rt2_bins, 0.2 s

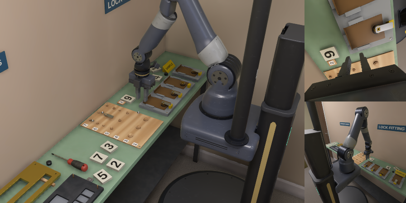R 417 4 54, -1 0 -100, -100 7 1, 28. Base. Camera -260 1253 1008, 37 -74 -57, -89 -46 2

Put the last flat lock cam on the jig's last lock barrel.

0 144 152 127 127 128 193 190 128 128 128
